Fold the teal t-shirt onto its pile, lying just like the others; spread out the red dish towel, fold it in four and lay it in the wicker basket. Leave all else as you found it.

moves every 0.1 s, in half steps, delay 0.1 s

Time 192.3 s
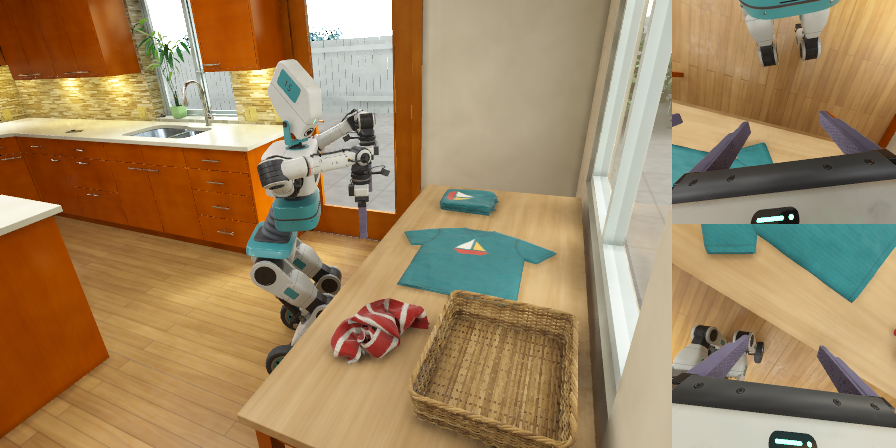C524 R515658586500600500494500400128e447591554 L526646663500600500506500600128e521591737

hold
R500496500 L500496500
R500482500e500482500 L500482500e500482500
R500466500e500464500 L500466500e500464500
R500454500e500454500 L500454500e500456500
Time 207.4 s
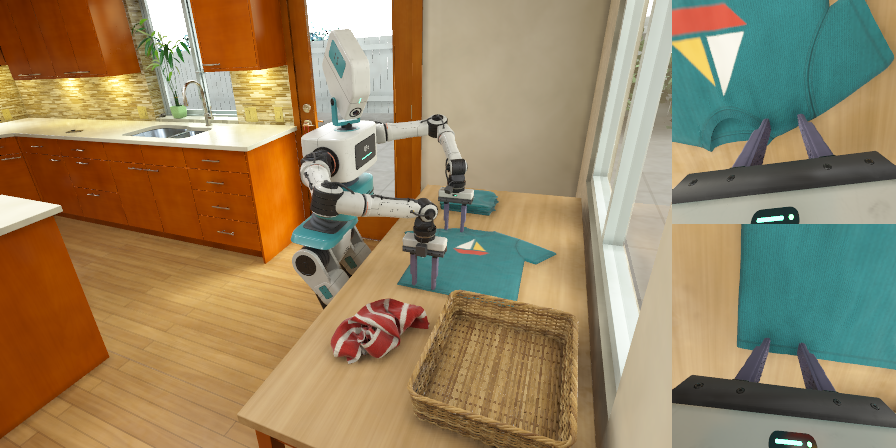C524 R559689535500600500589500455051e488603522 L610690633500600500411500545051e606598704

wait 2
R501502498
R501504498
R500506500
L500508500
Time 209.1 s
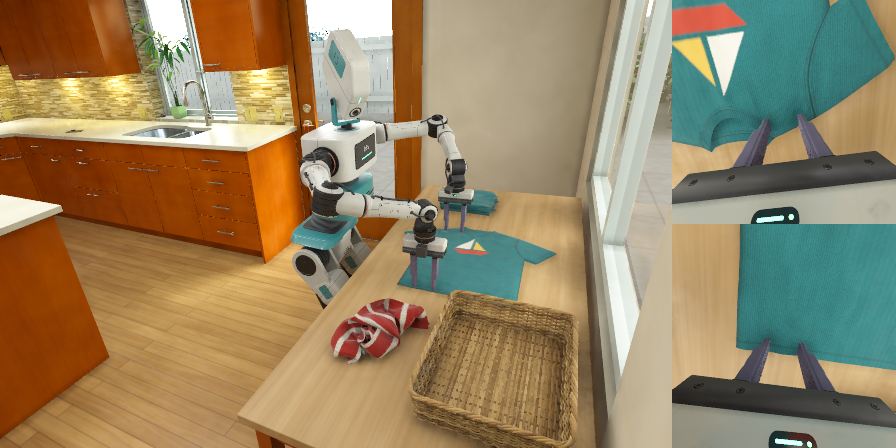C524 R559690535500600500589500455051e488603522 L610690633500600500411500545051e606598704

R500506500500500500495 L500508500
hold
L499508502502500501497
hold
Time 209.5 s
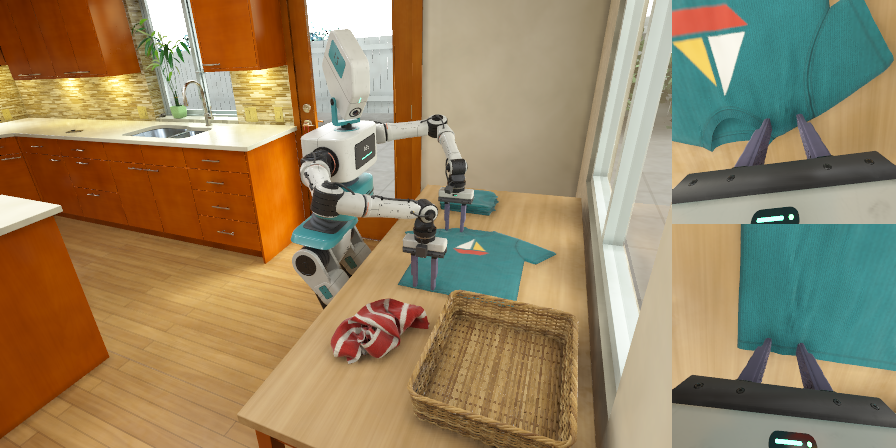C524 R560690535500600500590500456047e488603522 L610690633500600499411501545045e606598704

R500508500500500500495 L499506502502500501497
hold
L499508502502500501497
hold
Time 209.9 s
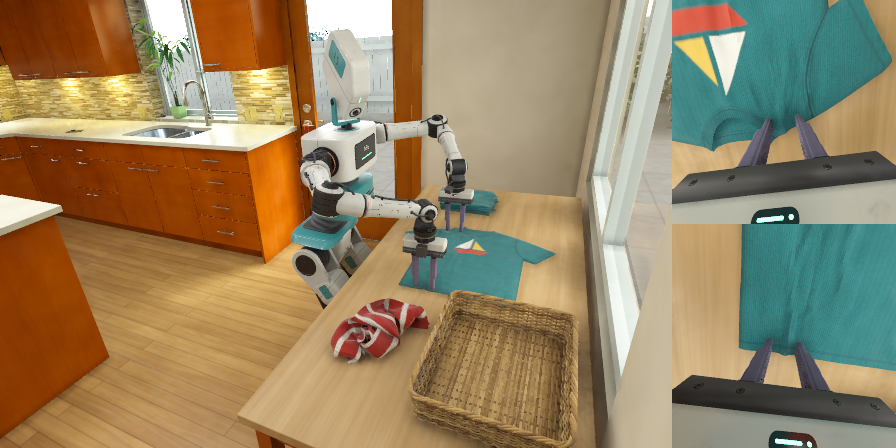C524 R560690535500600499590499456042e488603522 L610690633500600499411500545040e606598704

R498508499500500500494 L499508502500500500497
hold
hold
L499506502502500501497
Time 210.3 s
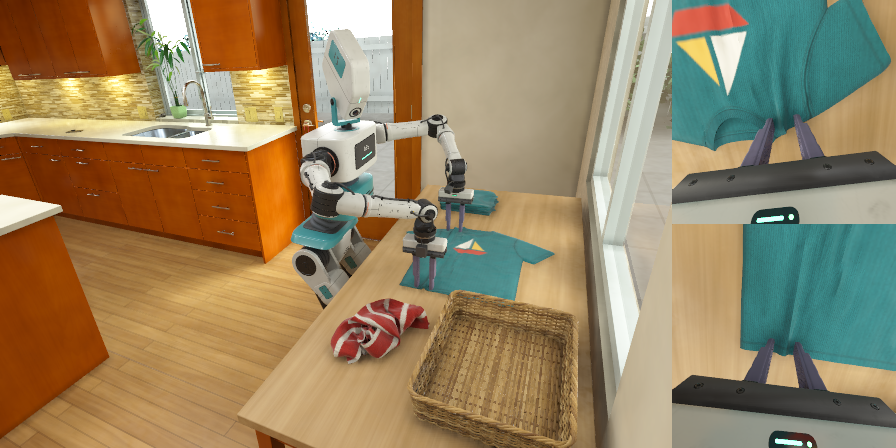C524 R560690535500600499590499456036e488603522 L610690633501600499411501545037e606598704

R498508499502500501495 L499508502502500501494
hold
hold
hold
R498506499500500500494 L499508502502500501494
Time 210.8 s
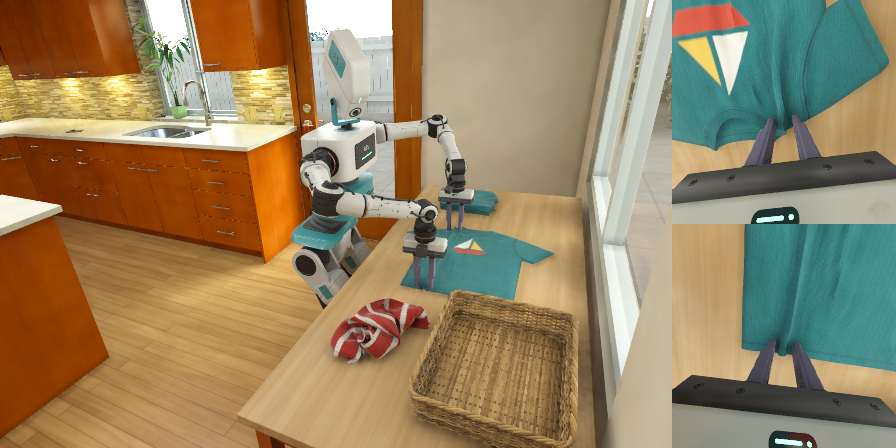C524 R560690535500600500590500456032e488603522 L610690633501600499411501545032e606598704

hold
R500508500
hold
R498508499500500500494 L499508502502500501495
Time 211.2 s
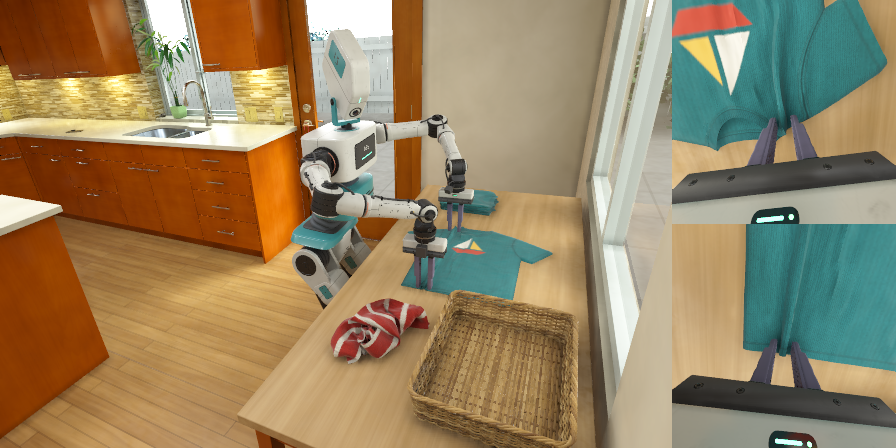C524 R560690535500600500590499456026e488603522 L610690633501600499411501545026e606598704

hold
hold
hold
R498508499499500502495 L498510503500500500494
hold
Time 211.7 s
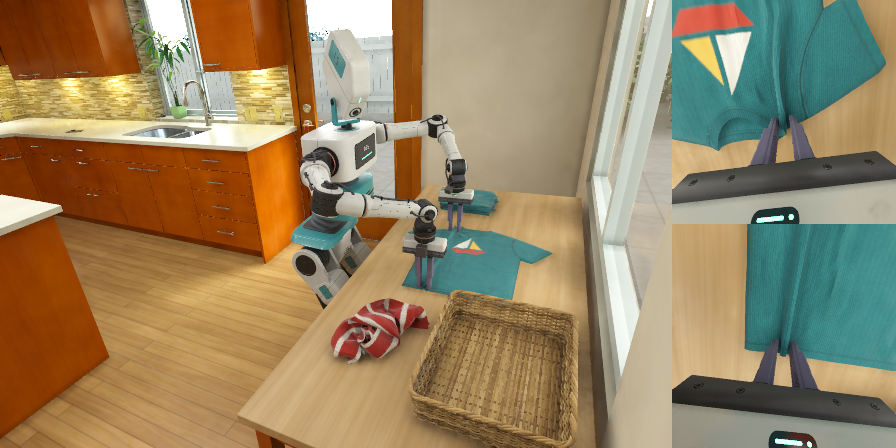C524 R560690535501600500590499456021e488603522 L610690633501600500411501545021e606598704

L498508503
hold
R498506499502500501494 L499508502503500502495
hold
